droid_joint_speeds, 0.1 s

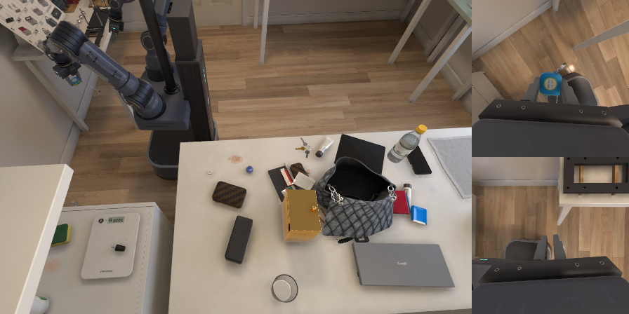R joints 13 -26 13 137 -12 43 -7, 302 -237 868, 42 7 -90, 17 -99 0, 11. L joints -25 26 2 104 -24 49 9, 447 46 825, 18 -11 -98, -53 -85 0, 41. Torso joints 337. Base. Camera -412 1075 1746, 2 -52 -85, -100 -1 -1

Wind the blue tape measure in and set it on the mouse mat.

[0.01, 0.01, 0.01, 0.01, 0.00, -0.02, 0.00, 0.90, 0.01, 0.00, -0.01, 0.01, 0.00, -0.01, -0.01, 0.72, 0.087, 0.000, 0.000, 0.00]
